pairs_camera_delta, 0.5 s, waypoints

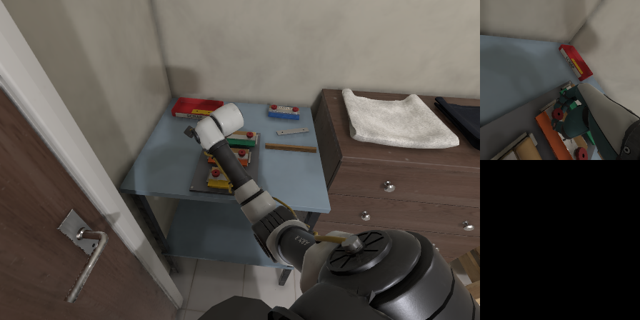R -88 -37 807, -1 70 72, -38 -67 64, 18, tips 15 30 124, 24 62 125, 6 62 124, -10 40 59, -21 40 53. Base. Head -39 44. Camera 611, 2 -70 -72

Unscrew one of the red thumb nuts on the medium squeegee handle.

position x=+0 y=+0 z=+0 rotation rx=+0.4 ry=-41.2 rz=-42.0 grip=-15 thumb thumb_x=+1 thumb_y=+18 thumb_z=-6 index index_x=-2 index_y=-10 index_z=-3 middle middle_x=+0 middle_y=-7 middle_z=-3 ring ring_x=+0 ring_y=+1 ring_z=-2 little little_x=+0 little_y=+2 little_z=-2 | base forward=+0 left=+0 turn_left=+0.0 | head pan=+0.1 tilt=+0.0
